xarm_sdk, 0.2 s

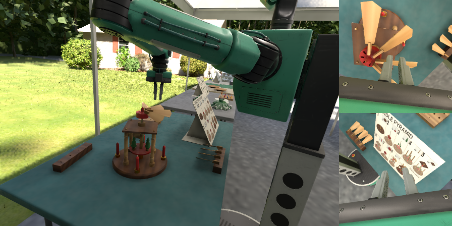R 362 -485 427, 20 59 -78, 95 -32 1, 28. L 465 207 328, 0 0 -100, -80 -61 0, 13. Base. Camera -58 850 515, 55 -78 -30, -80 -59 8
right.set_servo_cartesian([362.1, -485.0, 427.2, 179.6, -38.5, 71.5])
right.set_gripper_position(220)
left.set_servo_cartesian([464.5, 207.1, 328.5, 179.9, 0.0, -52.7])
left.set_gripper_position(99)
base.move(0.0, 0.0, 0.0)

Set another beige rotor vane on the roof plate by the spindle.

right.set_servo_cartesian([361.9, -485.7, 426.9, 179.5, -38.6, 71.6])
left.set_servo_cartesian([464.2, 206.7, 328.5, 179.7, 0.0, -52.7])
base.move(-38.8, -34.8, 0.0)
